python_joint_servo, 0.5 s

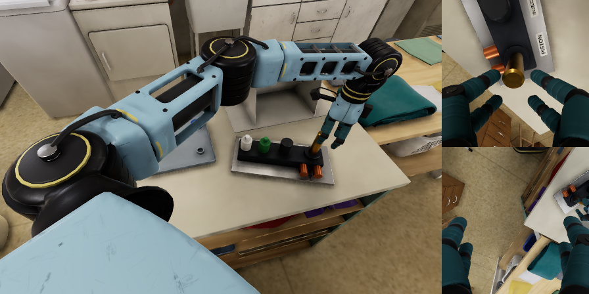R joints 138 7 -139 36 -33 110 108, 541 -180 488, 0 0 -100, 0 100 0, 112, tips 19 -66 131, 19 66 131, -19 66 131, -19 -66 131. L joints 89 17 -93 53 -87 88 54, 594 126 146, -5 -2 -100, 95 30 -5, 35, tips 19 25 131, 19 -25 131, -19 -25 131, -19 24 131. Torso joints 785. Base. Head 46 52. Camera 107 54 598, 42 44 -79, 72 -69 0
right.servo_j([2.415, 0.119, -2.419, 0.625, -0.570, 1.921, 1.882])
right.gripper.move(0.112)
right.move_thumb(0.019, -0.066, 0.131)
right.move_index(0.019, 0.066, 0.131)
right.move_middle(-0.019, 0.066, 0.131)
right.move_ring(-0.019, -0.066, 0.131)
left.servo_j([1.549, 0.291, -1.622, 0.931, -1.511, 1.539, 0.947])
left.gripper.move(0.035)
left.move_thumb(0.019, 0.025, 0.131)
left.move_index(0.019, -0.025, 0.131)
left.move_middle(-0.019, -0.025, 0.131)
left.move_ring(-0.019, 0.024, 0.131)
torso.move(0.785)
base.move(0.000, 0.000, 0.000)
head.move(0.806, 0.907)

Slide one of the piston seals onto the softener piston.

right.servo_j([2.418, 0.119, -2.419, 0.629, -0.569, 1.920, 1.885])
left.servo_j([1.632, 0.550, -1.593, 1.313, -1.481, 1.611, 1.141])
left.gripper.move(0.040)
left.move_thumb(0.019, 0.028, 0.131)
left.move_index(0.019, -0.028, 0.131)
left.move_middle(-0.019, -0.029, 0.131)
left.move_ring(-0.019, 0.028, 0.131)
head.move(0.804, 0.907)
